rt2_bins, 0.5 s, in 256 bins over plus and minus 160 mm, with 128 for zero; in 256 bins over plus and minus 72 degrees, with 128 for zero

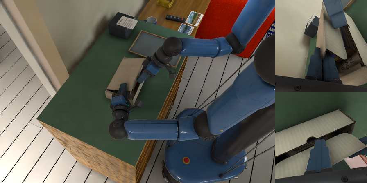R 450 68 90, 47 35 -81, -7 93 36, 0. L 501 138 101, 30 -93 -22, -42 7 -90, 7. Base. Camera 261 594 903, 19 -49 -85, -93 -36 0

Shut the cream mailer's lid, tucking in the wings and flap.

0 124 128 121 128 128 128 255 125 128 120 128 117 128 255 128 128 128
